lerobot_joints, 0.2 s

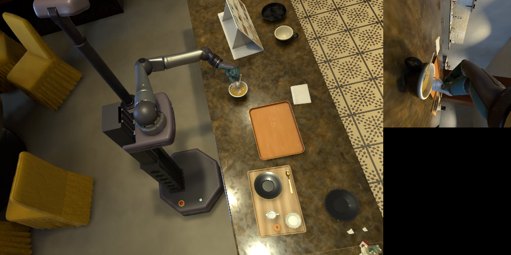R joints -94 104 -79 82 29 52 29, 508 233 118, 9 -83 -56, 99 0 15, 0, tips 16 38 126, 17 54 126, 6 44 68, -10 42 61, -22 40 55. Torso joints 974. Base. Camera 440 -691 1532, -14 44 -89, 97 -13 -21
{"j1.pos": -93.9, "j2.pos": 103.8, "j3.pos": -79.0, "j4.pos": 82.4, "j5.pos": 29.2, "j6.pos": 51.7, "j7.pos": 29.1, "grip.pos": 0, "thumb_x.pos": 16.2, "thumb_y.pos": 37.7, "thumb_z.pos": 125.9, "index_x.pos": 16.8, "index_y.pos": 53.6, "index_z.pos": 126.2, "middle_x.pos": 6.1, "middle_y.pos": 43.8, "middle_z.pos": 67.9, "ring_x.pos": -9.7, "ring_y.pos": 41.6, "ring_z.pos": 60.6, "little_x.pos": -21.7, "little_y.pos": 40.3, "little_z.pos": 54.8, "t1.pos": 973.6, "forward.pos": 0.0, "left.pos": 0.0, "turn_left.pos": 0.0}

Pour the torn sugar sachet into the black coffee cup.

{"j1.pos": -93.8, "j2.pos": 105.5, "j3.pos": -79.6, "j4.pos": 80.4, "j5.pos": 27.6, "j6.pos": 53.9, "j7.pos": 29.7, "grip.pos": 0, "thumb_x.pos": 16.0, "thumb_y.pos": 48.7, "thumb_z.pos": 122.7, "index_x.pos": 18.0, "index_y.pos": 44.1, "index_z.pos": 123.4, "middle_x.pos": 6.1, "middle_y.pos": 43.8, "middle_z.pos": 68.0, "ring_x.pos": -9.7, "ring_y.pos": 41.6, "ring_z.pos": 60.7, "little_x.pos": -21.4, "little_y.pos": 40.4, "little_z.pos": 54.4, "t1.pos": 973.7, "forward.pos": 0.0, "left.pos": -0.1, "turn_left.pos": 0.0}
